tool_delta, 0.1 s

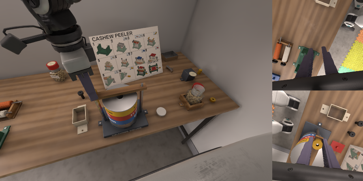R -150 282 235, 0 100 -1, -50 1 87, 26. L -469 204 154, 0 100 0, 72 0 -70, 25. Base. Head -17 49. Camera 507, 0 75 66, 100 0 0

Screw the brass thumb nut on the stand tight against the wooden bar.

R499503499500499511510 L500500500 B500500500
